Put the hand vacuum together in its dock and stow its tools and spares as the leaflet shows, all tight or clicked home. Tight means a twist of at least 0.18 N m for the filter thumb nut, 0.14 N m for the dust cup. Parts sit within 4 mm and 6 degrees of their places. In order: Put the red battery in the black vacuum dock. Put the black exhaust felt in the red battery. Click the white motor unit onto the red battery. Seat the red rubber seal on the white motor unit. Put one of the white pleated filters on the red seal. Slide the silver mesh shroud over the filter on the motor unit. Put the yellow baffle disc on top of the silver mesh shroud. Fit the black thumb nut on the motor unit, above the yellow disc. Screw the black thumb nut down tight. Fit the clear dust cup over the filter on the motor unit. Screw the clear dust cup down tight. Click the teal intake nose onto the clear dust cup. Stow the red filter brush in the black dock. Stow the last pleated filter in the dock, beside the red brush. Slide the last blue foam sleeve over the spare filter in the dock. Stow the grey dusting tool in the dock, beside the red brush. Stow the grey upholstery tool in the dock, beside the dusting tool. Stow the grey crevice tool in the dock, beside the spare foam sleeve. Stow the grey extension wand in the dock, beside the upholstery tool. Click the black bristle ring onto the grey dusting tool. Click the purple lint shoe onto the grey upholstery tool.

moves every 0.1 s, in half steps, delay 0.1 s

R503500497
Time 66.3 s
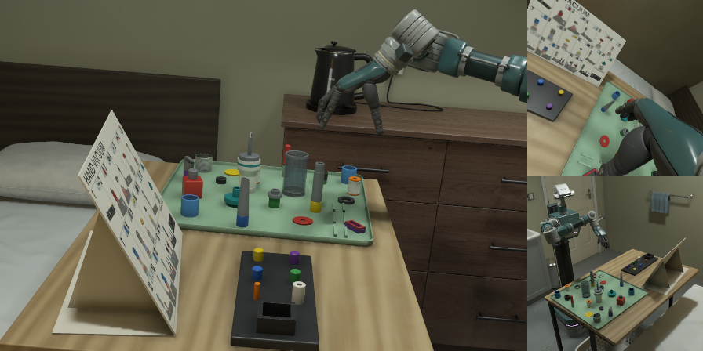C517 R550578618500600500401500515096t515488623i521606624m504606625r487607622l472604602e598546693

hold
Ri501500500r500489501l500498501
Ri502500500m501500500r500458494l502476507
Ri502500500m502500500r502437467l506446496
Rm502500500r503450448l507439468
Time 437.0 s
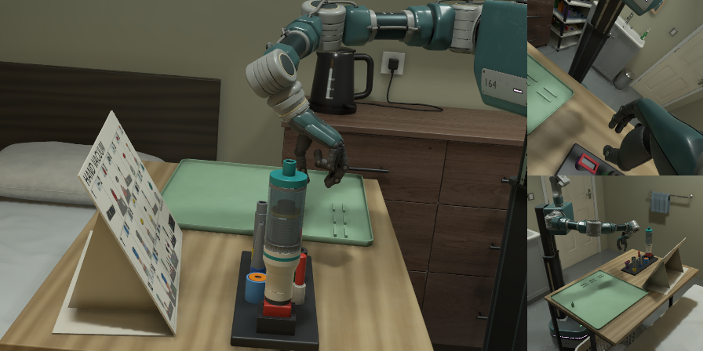C517 R535591585499600500600501501028t515525624i523568625m506568625r490540565l478540559e533530657

R538424518l501499501e496460530
R531450514
R518474507
hold
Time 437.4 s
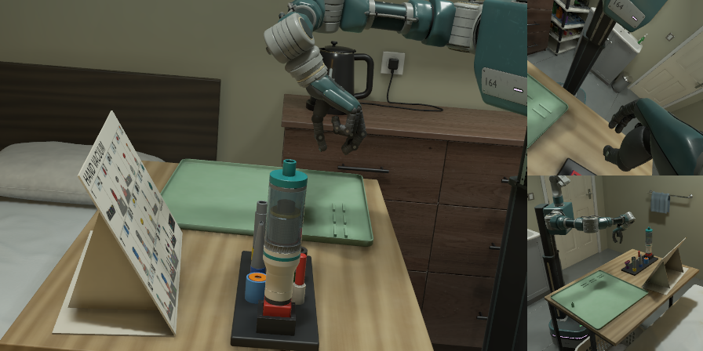C517 R540580588500600500600500502028t515525624i523568625m506568625r490540566l479539560e533524662

hold
hold
hold
hold
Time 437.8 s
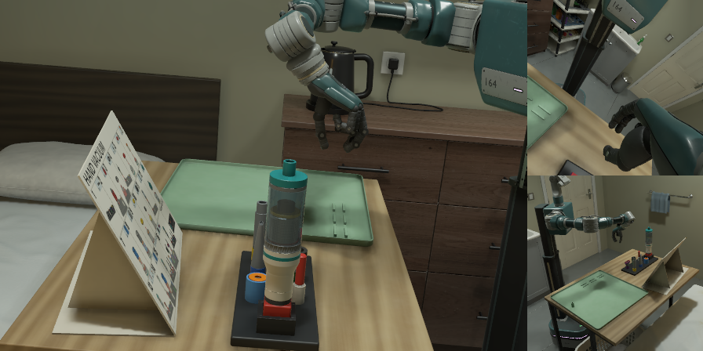C517 R541580588500600500600500502028t515525624i523568625m506568625r490540566l479539560e533524662

hold
R503500500
hold
hold
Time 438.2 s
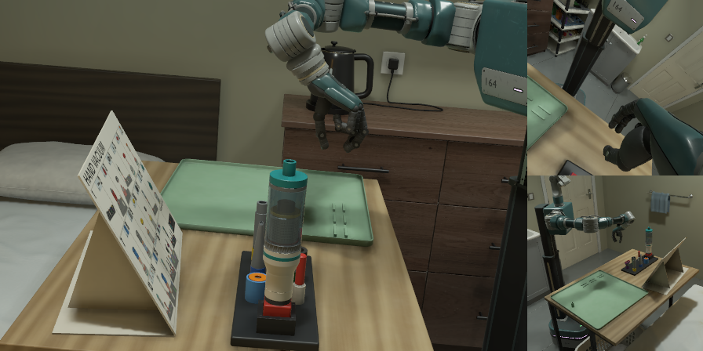C517 R541580588500600500600500502028t515525624i523568625m506568625r490540566l479539560e533524662

hold
hold
hold
hold
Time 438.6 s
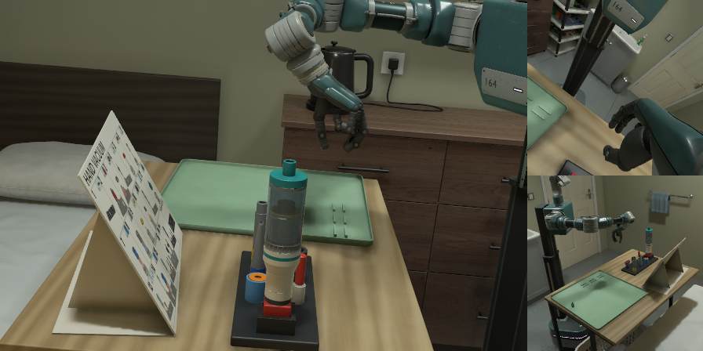C517 R541580588500600500600500502028t515525624i523568625m506568625r490540566l479539560e533524662

done
